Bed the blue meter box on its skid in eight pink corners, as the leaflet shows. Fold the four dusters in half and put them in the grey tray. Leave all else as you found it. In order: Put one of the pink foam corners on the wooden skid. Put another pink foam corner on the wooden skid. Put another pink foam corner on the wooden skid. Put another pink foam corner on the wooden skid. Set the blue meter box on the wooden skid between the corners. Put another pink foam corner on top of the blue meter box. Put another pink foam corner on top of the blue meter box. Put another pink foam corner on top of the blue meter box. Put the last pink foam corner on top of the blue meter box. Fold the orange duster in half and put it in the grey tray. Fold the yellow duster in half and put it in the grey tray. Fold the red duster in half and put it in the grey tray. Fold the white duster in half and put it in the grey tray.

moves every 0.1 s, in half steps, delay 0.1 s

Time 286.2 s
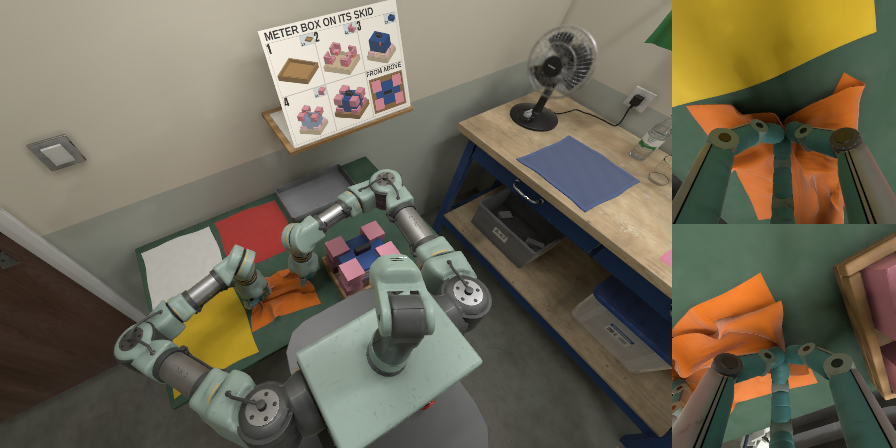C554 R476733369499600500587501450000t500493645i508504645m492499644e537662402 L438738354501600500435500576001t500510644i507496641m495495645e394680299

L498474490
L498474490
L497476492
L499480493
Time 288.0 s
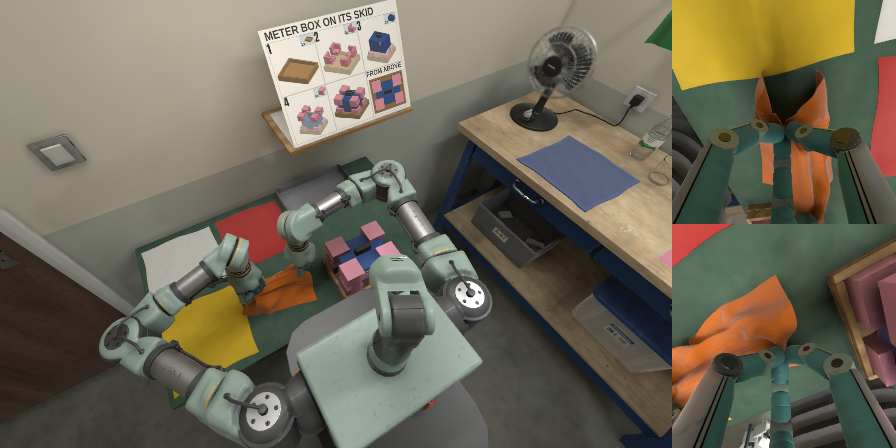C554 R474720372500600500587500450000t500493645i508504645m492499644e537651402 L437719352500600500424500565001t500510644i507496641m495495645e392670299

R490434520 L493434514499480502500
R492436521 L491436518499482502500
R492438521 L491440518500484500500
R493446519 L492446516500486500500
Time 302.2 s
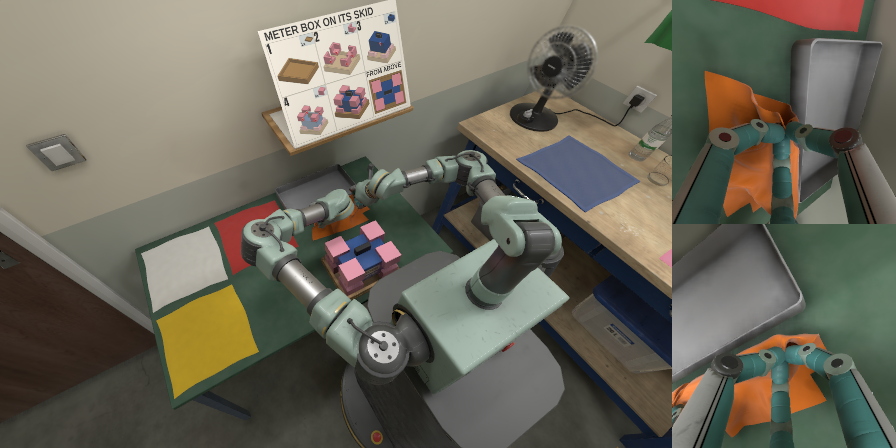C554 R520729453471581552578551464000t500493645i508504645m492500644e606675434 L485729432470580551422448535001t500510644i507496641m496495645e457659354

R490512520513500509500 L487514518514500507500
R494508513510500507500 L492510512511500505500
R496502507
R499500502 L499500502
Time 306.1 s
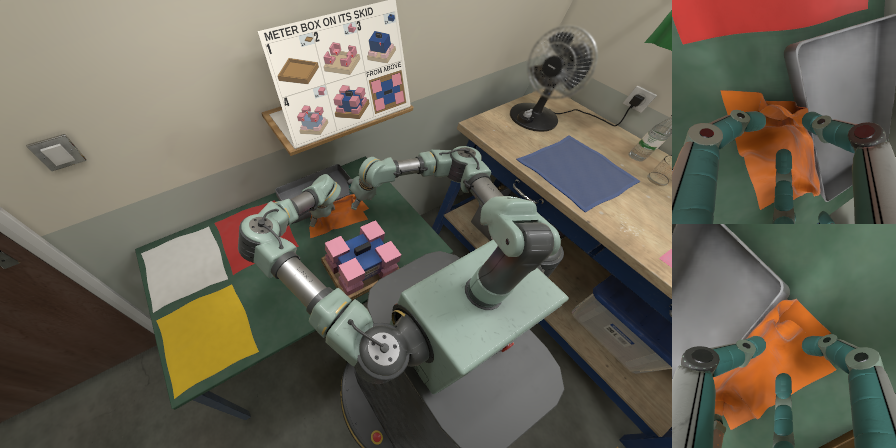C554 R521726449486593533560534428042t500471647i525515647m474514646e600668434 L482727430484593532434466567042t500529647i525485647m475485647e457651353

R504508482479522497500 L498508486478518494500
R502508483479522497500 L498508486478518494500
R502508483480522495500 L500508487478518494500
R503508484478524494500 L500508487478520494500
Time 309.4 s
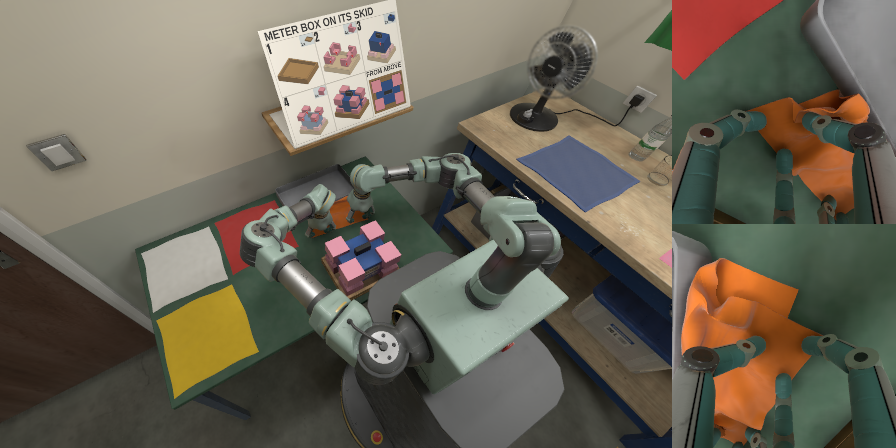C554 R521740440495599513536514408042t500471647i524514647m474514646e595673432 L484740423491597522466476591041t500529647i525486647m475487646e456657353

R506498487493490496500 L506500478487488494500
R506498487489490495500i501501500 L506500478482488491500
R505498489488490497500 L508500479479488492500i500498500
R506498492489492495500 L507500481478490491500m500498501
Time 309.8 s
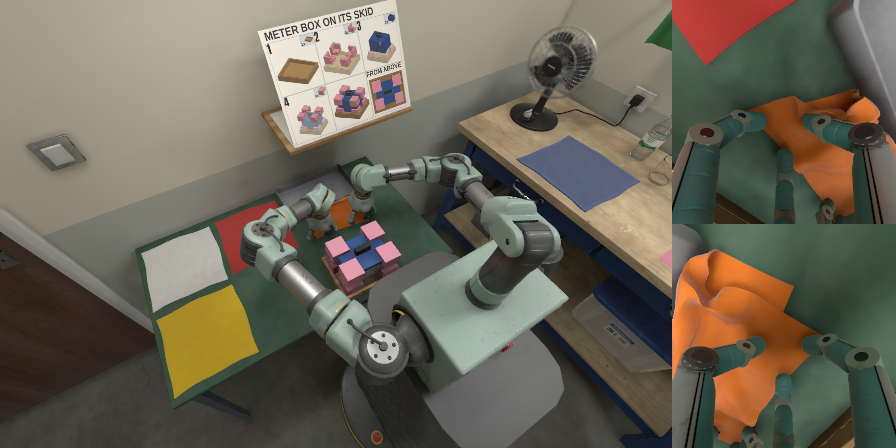C554 R522740438496600507542508410042t500471647i525514646m474514646e594673432 L485740419494599513458486590041t500529647i525487646m475487646e457657354

R505500494489494495500 L505500485480492490500i501498500
R503500495491496496500 L503500488486494493500
R503498495495496497500 L503500490491496496500m499497500
L501500494495498497500
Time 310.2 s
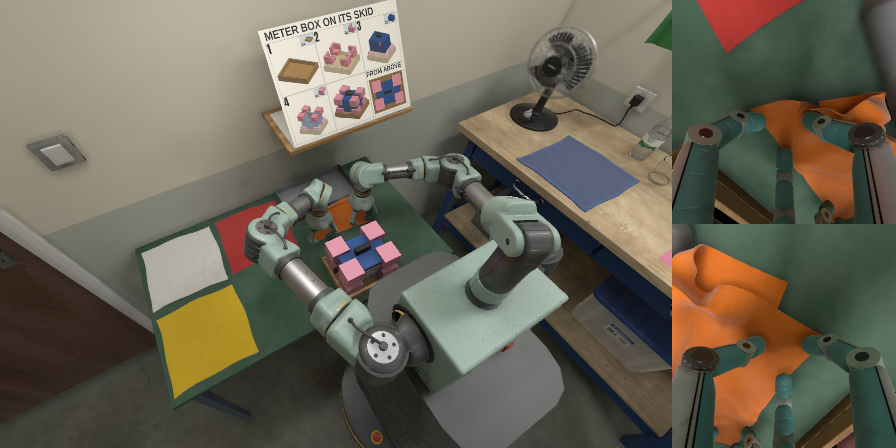C554 R523741438499600501546501411042t500471647i525514646m474514646e593673432 L486740417499600502454498589042t500529647i525485646m475486647e459657355

Ri500501500 Li500501500
R501498498 L502500496t500499499i500501500m499500500
Lm500501500
Lt500498499
hold
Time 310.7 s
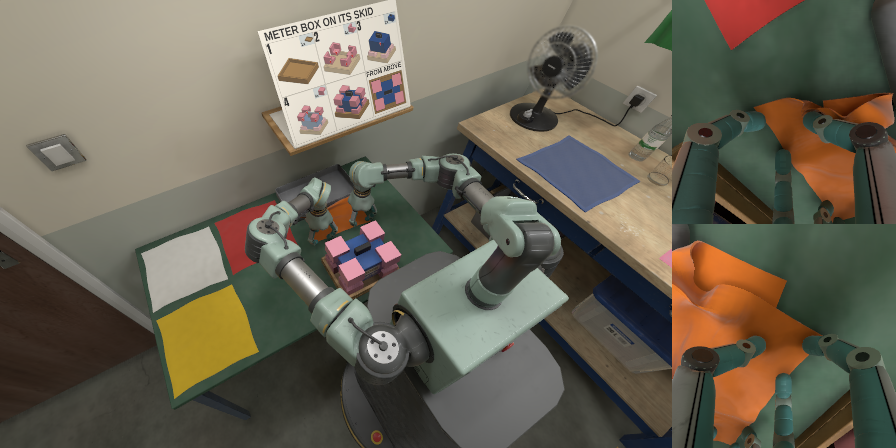C554 R523740437499600501547501412042t500471647i525515646m474514646e593673432 L486740416500600500453500588043t500530646i525486646m475485647e459657356

R501494498498502499500 L501496498t500497499i496502499m504503499
R501490498498506499500 L499490497t500493498i491505497m509506497
R500486500498508499500t500504499i495497499m505498499 L498486499t500486495i482510492m518511492
R502486501t500513496i484491494m516492494 L496486503t500479491i475514486m525515486
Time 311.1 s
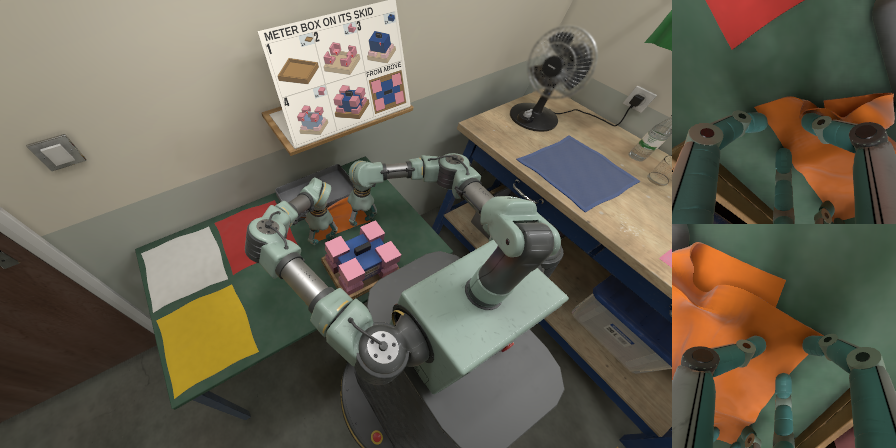C554 R523740437500600500545500411042t500471647i525515646m474514646e593673432 L486740416500600500453500588031t500525645i520489645m480488645e459657355

R504490502t500501500i499499500m502500500 L495492506t500505502i506496503m493496503
R503498504 L494498508
R503504504i507504503m493504503 L495504506t500514506i516490508m484490508
R502508501 L498508504
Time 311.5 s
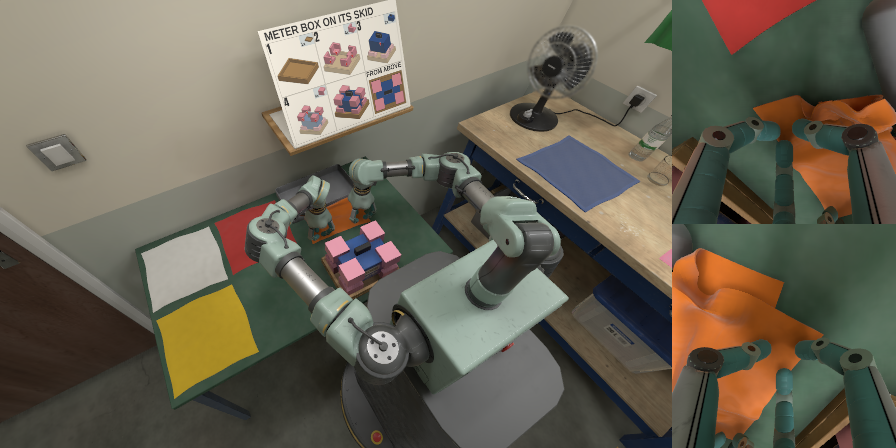C554 R523739438500600500543500410034t500474646i521512646m479513646e593672432 L485739418500600500453500588030t500525645i519489645m481489645e460657356

R501506498 L500508500
R501504498
L501500498
hold
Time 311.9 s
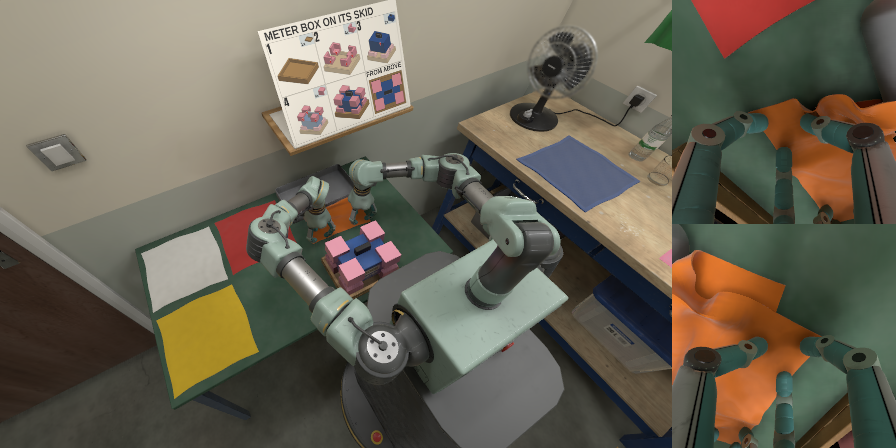C554 R523740438500600500543500410037t500473646i523513646m477514646e593673432 L484740418500600500453500588037t500527646i523487646m477487647e460658356

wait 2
R501500498 L501502498i501500500
R501502498 Lm499499500
hold
Rt500500501 Li501500501
R501502498 L501502498m498500500
hold
R502504496 Li502500501
Rt500499500
Lm499499501
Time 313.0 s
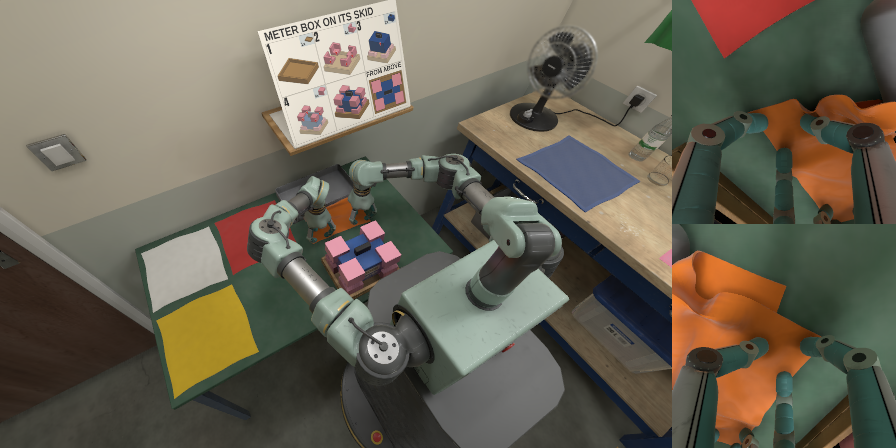C554 R523741438500600500543500410037t500474646i523514646m477514646e593673432 L485741418500600500453500588038t500527646i523487646m476487646e460658357

Rt500498500 Lt500500501
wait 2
R501502498504500502500t500499501 Li502500501
R502504496505500503500 Lt500501500
R502504496505500503500 L502504496
Ri501500501m499500501 Li503500501
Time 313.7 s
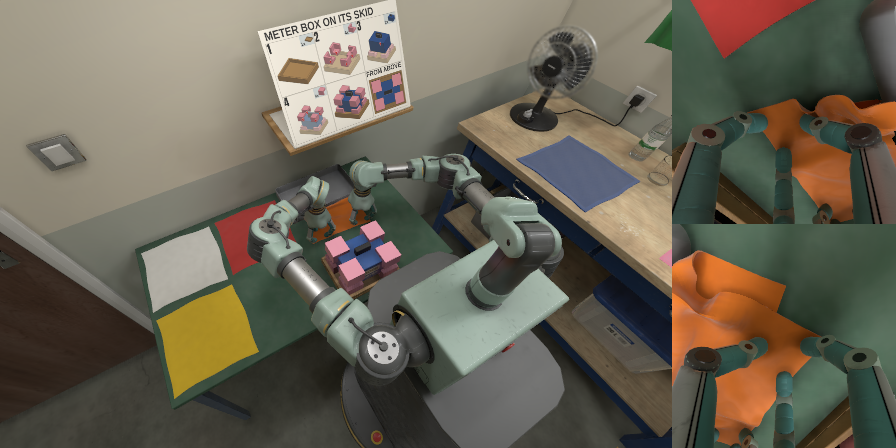C554 R523741438499600502543503410037t500473647i523513646m477513646e594674432 L484740418500600500453500588037t500527647i523486647m477486646e460658356

R501502498 Lt500501500
hold
L501502498
hold
Lm498499501
Rm498501501
hold
R501504498t500505500i496498500m504498500 Lt500495500i497502501m503502501
R499504497t500506500 L503504499i496502500m504502500
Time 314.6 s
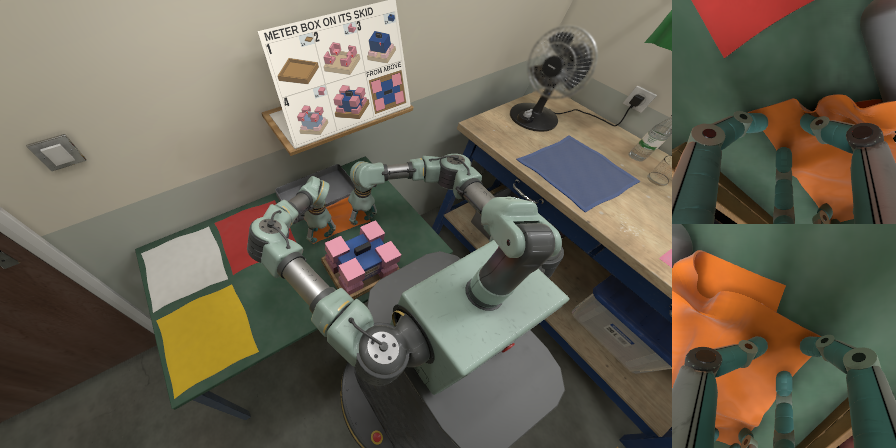C554 R523741438498600503543503410037t500473647i523513647m477513647e594674432 L485740418500600500453500588037t500527647i523487647m477487647e460658357

R497504496t500506500m505497500 L504504500t500495500i495503500m505503500
R495504496t500506500i499500500m505497500 L504504500t500495500i497502499m506503499
R495504496t500506500m505497500 L506504501t500495500i498501499m506503499
R495504496t500506499m505497499 L507504504t500495500m505503500
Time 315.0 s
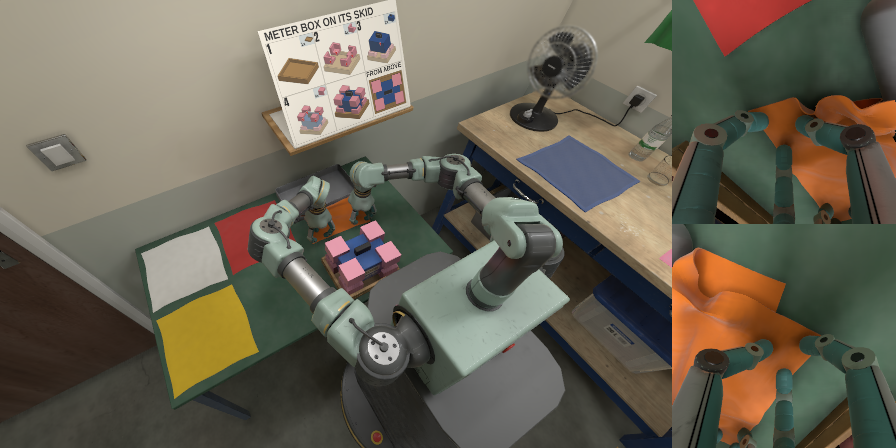C554 R523740438499600503543503410030t500481647i524512647m481512647e593673432 L485740418500600499453500588029t500520647i524488647m481489647e461658357

R495504496t500506499m505496499 L507502504t500495500i498500499m504503500
R495502496t500506499i497501499m505496499 L507502504t500495500i498500500m504503500
R494502495t500505500m504497500 L505502503t500495500i498499500m504504500
R494502495t500504500i497501499m504498500 L506502501t500495500m504504500
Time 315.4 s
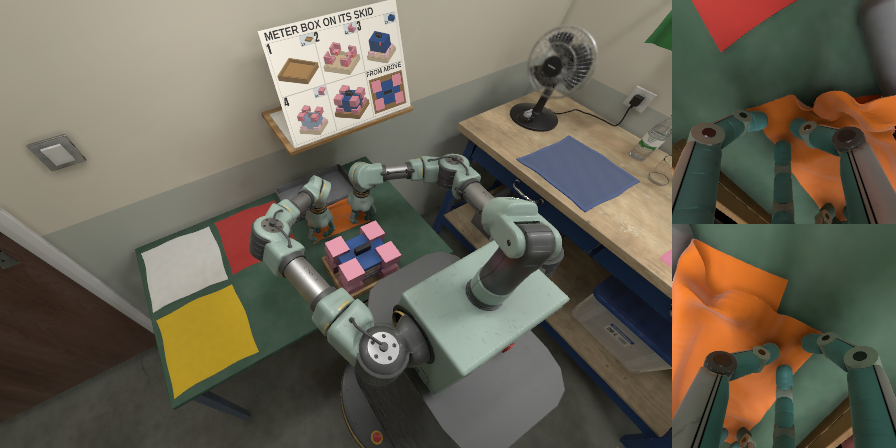C554 R522740438499600503543503410022t500488646i526513647m487508646e592673431 L486740419500600499453500588023t500514647i525487647m487491647e461658358

R495502493t500504500m504498500 L506504501t500495500m504504500
R495502493t500504500i498501500m504497500 L508504502t500495500m504504500
Rt500504500m504497500 L506502501t500494500m504505500
R495502496t500504500m504497500 Lt500494499m504505499
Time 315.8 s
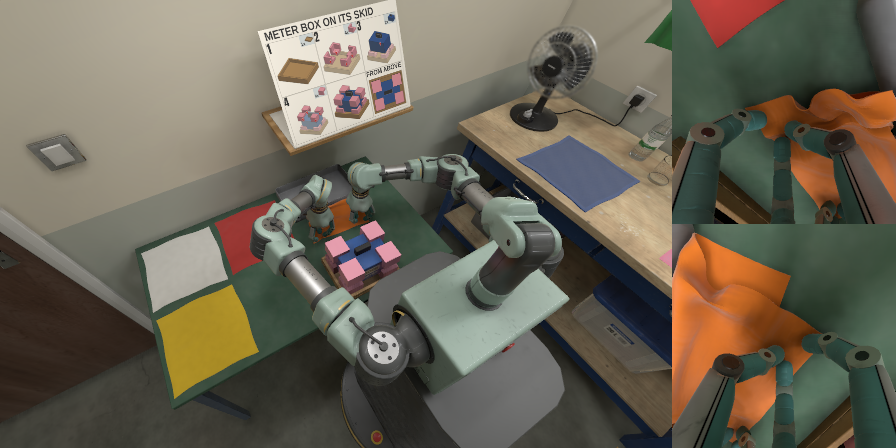C554 R521741437499600503543503410016t500493646i527513647m491506647e592673431 L487740419500600499453500588016t500508647i526487647m491492647e462658358

Rt500504500i498502500m505497500 L502502501t500494499m504505499
Rt500505500m505496499 Lt500495499m504505499
Rt500505500m505496499 L500504500t500497500i498500499m501503499
Rt500505499m506495499 Lt500490494i484509493m513511490
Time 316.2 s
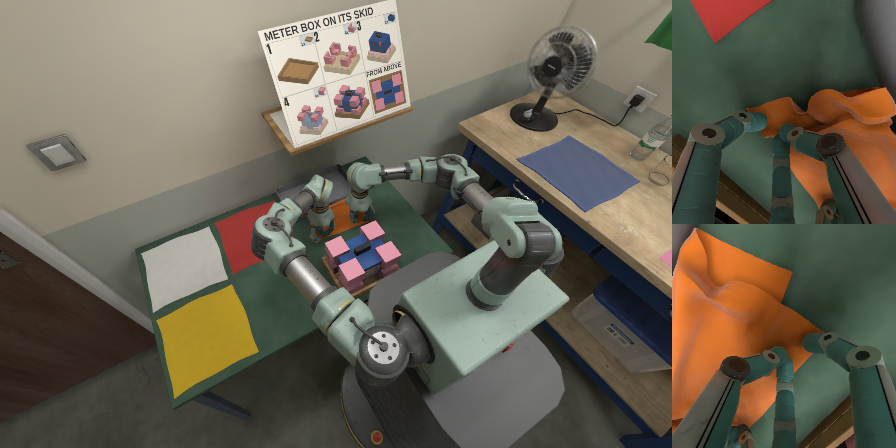C554 R520740437498600503543503410013t500495648i527514647m494505648e591673431 L487740420500600500453500588010t500503647i524487647m494493648e462658358

Lt500481487i473516485m524518480
Rt500510495i490495497m510492494 Lt500475481i469518479m531522471
Rt500521487i478487490m522485482 Li480512486
Rt500529479i469482481m532479469 Li483510488
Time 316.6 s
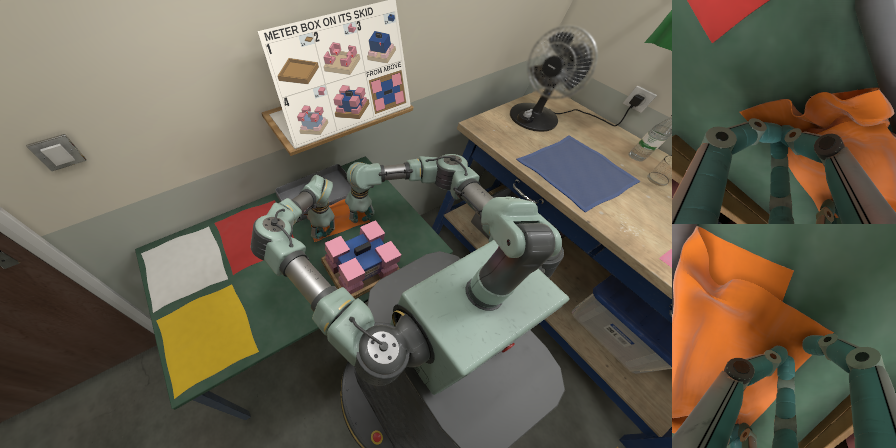C554 R520740437498600503543503410008t500496648i521512645m495506648e591673431 L487741420500600500453500588000t500501645i508496640m497492646e462658358

Rt500529479i475485483m533478468
Ri485491490
Ri485492490
Rm531476469
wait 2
R506506496 L500504496
L501504494
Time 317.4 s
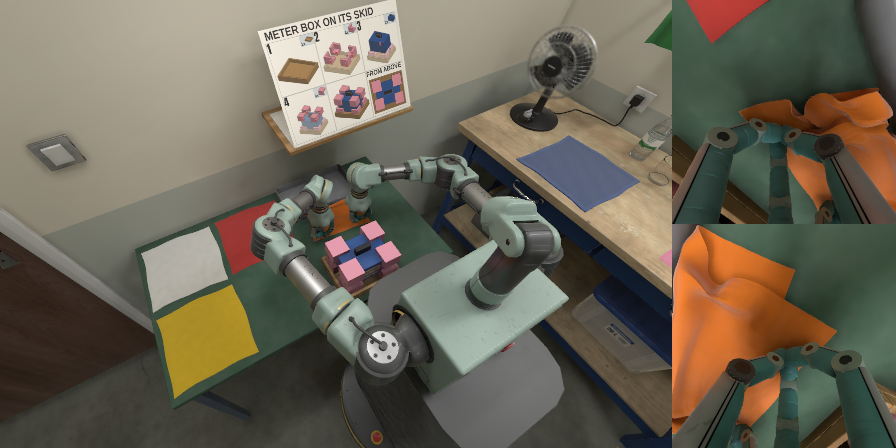C554 R520740437498600503543504410000t500499647i509504640m497508647e591674431 L487741420500600500453500588000t500500645i508496640m497491646e462658358

R508506493 L503506490
R510506489 L504506487
R511506486 L507506481
R513506482 L510506474
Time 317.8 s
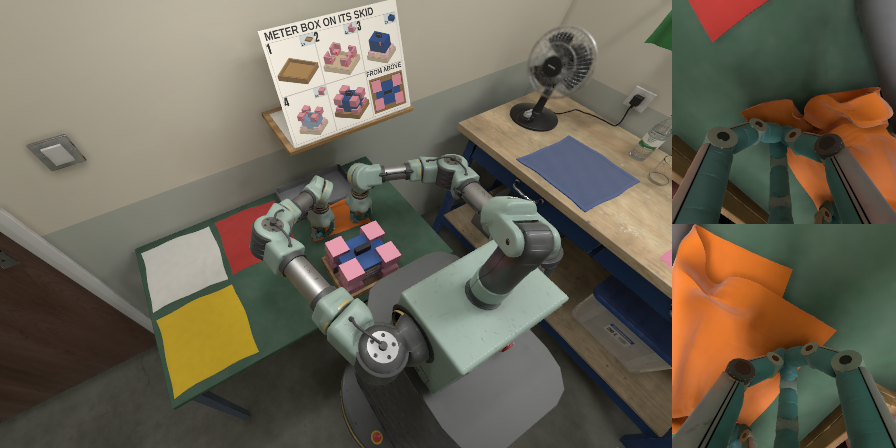C554 R521740436498600503543504410000t500499647i509504640m498507647e592673431 L488741419500600501453499588000t500501645i508496640m498492646e461658358

R514506480 L512506470
R515506478 L513506469
R515506478 L512506470
R513506478 L512506470
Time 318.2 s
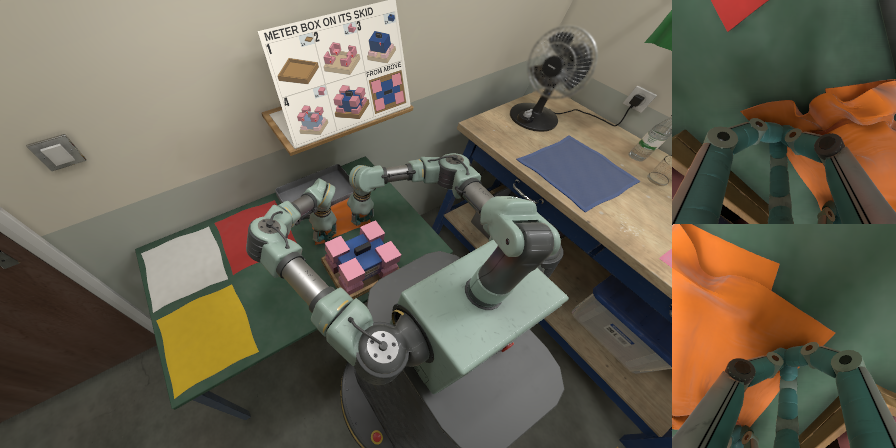C554 R522740433498600503543504410000t500499647i509504640m498507647e594673432 L490741415500600501453499588000t500501645i508496640m498492646e459657356

R513506478 L512506470
R512506479 L511506472
R511506481 L510506474
R510506485 L508506479
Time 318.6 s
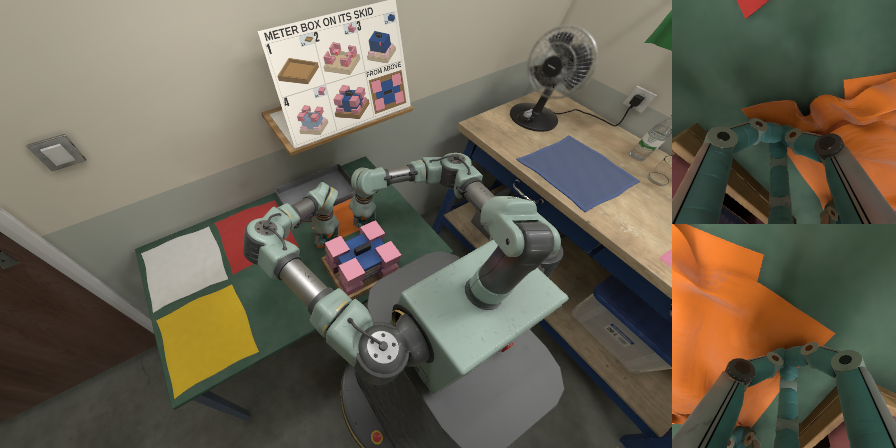C554 R524740431498600503543504410000t500499647i509504640m498507647e595673432 L491741412500600501453499588000t500501645i508496640m498492646e458657354

R508506488 L506506483
L504506487
hold
hold
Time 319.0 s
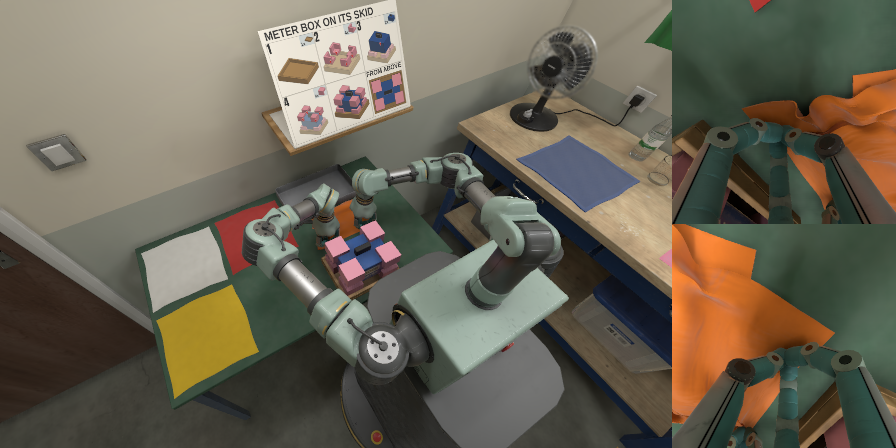C554 R524740430498600503543504410000t500499647i509504640m498507647e595673432 L492741411500600501453499588000t500501645i508496640m498492646e457657354

hold
R505500494 L502500492
R505494494t500526481m531478470 L502492492t500477483i483509488m528521473
R505486494t500512489i494498496m518485482 L502486492t500491492i492504495m516514485
R504482497t500483500i512508505m490499497 L502480496t500518500i511493503m490499498
R503480499t500465502i525516507m469510500 L500480500t500536502i525484506m470488501
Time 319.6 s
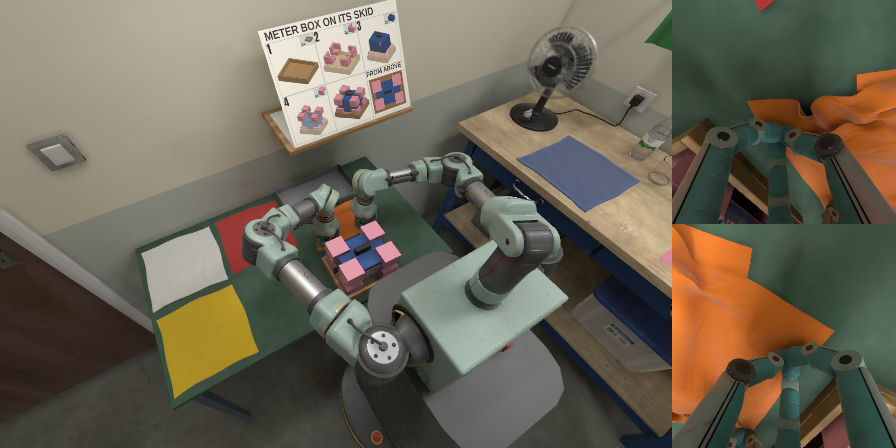C554 R525739429498600503543503410000t500498646i509503639m499509646e596672433 L492740410500600500453500588000t500502645i509497640m498492645e457656354

R502484501500502500500t500465501i526517507m468515501 L499482502500498500500t500532502i526483506m468485502
R502486501500504500500t500475500m474513502 L499484502500496500500t500525501m475489503
R500488500498504499500 L499486502500494500500m488496500
R499490502498506499500 L499490502500494500500t500505500
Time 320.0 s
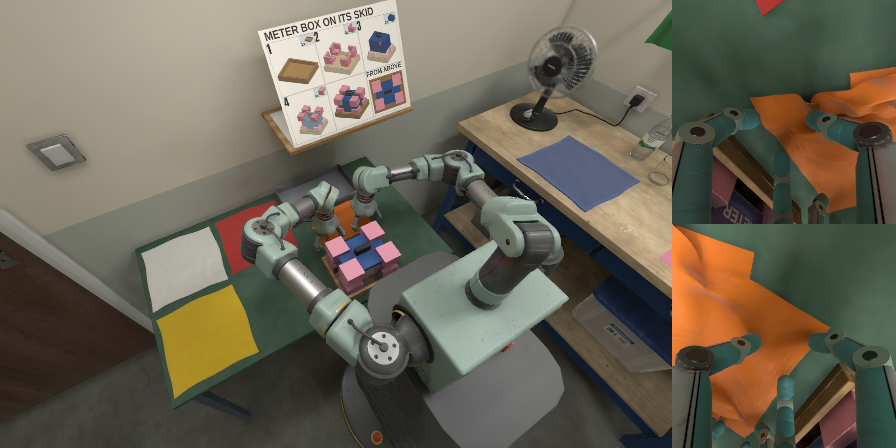C554 R525737430498600503542503409061t500461647i534519647m467520647e596670433 L492737410500600500452500588061t500538647i534481646m468480647e457654354

R499492502498506499500 L498492504500492500500
R501494503500506500500 L498494504500492500500
R502494501500506500500 L498494504500492500500
R501494503500508500500 L498494504500494500500
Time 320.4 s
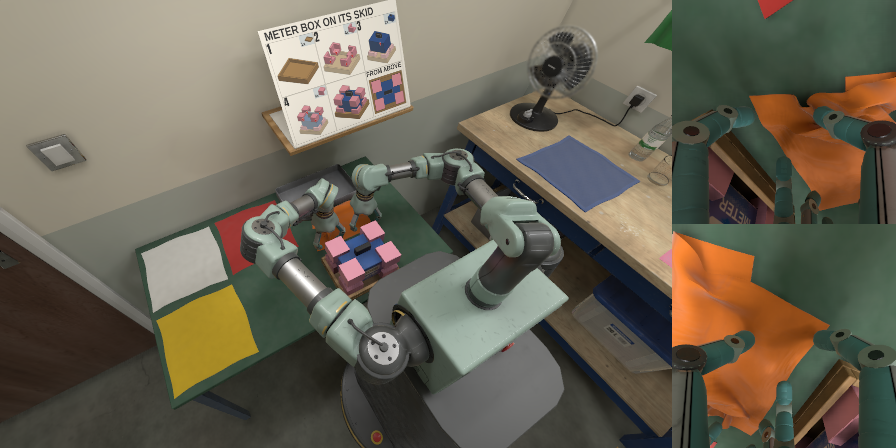C554 R525736430499600502539502408066t500459647i536520647m464521647e595669433 L491736411500600500448500585065t500541647i535480646m465480646e457654354

R501494503498508499500 L498494504500494500500
R499494502498506499500 L496494503500492500500
R500494500498506499500 L496494503500492500500
R501494503498506499500 L498492504500492500500
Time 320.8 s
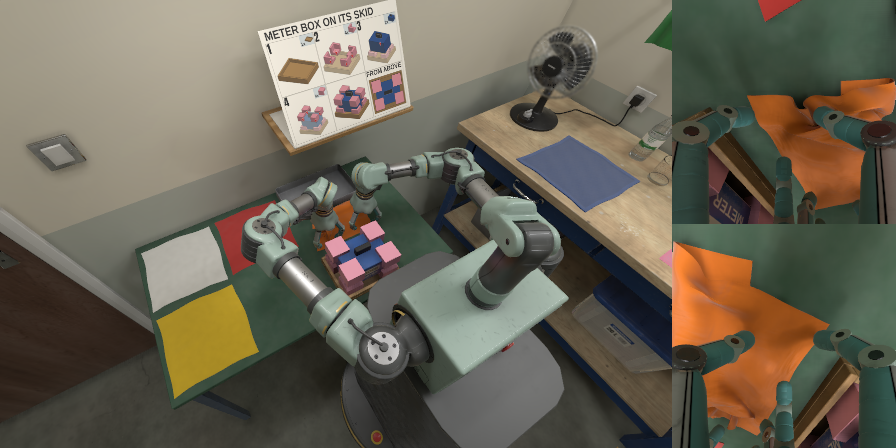C554 R524735431499600501535501406066t500459647i536520647m464521647e595669433 L491735412500600499444501583065t500541647i535480646m465480646e458654354

R501496503498508499500 L498492504500492500500
R501496503500508500500 L498492504499492502500
R500494500500508500500 L498494504499492502500
R502494501500506500500 L499494502500494500500
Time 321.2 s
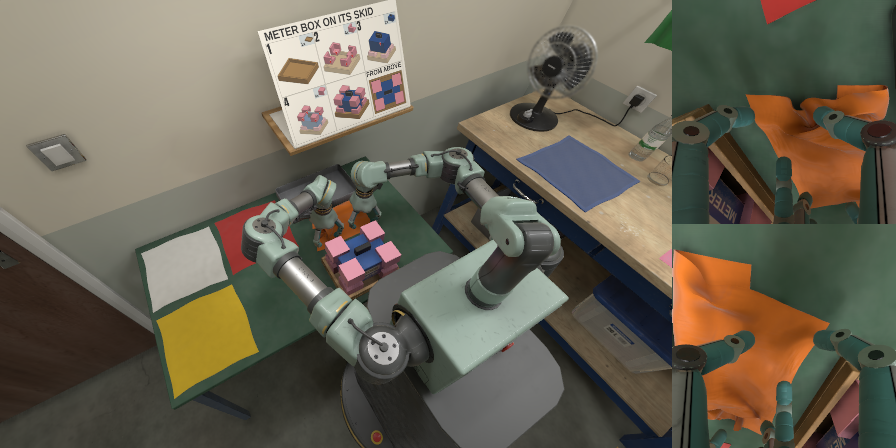C554 R524735432500600500530500405066t500459647i536520647m464521647e595668433 L490734413500600499440501580065t500541647i535480646m465480646e458653355

R501494503498506499500 L497494501500494500500
L497494501500494500500
R500496500500504500500
R501496498500502500500
